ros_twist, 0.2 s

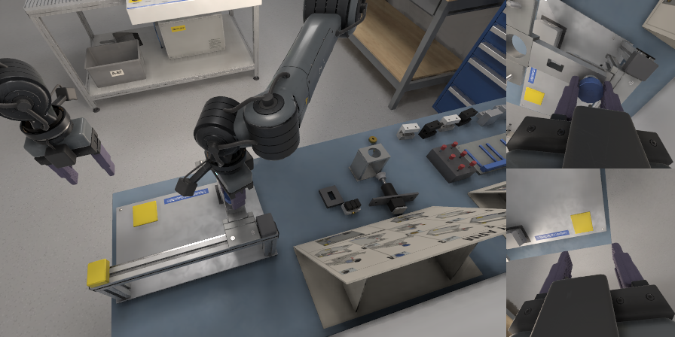R 226 -318 1046, 0 1 -100, 0 -100 -1, 63. L 337 -48 998, 0 0 -100, 96 28 0, 36. Base. Camera 625 -77 1500, -56 15 -82, 28 96 -2

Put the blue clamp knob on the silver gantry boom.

right_twist: {linear: {x: 0.000, y: 0.000, z: 0.000}, angular: {x: 0.00, y: 0.00, z: 0.00}}
right_gripper: {position: 0.064}
left_twist: {linear: {x: 0.003, y: -0.004, z: -0.001}, angular: {x: 0.00, y: 0.00, z: 0.00}}
left_gripper: {position: 0.046}
cmd_vel: {linear: {x: 0.000, y: 0.000}, angular: {z: 0.00}}
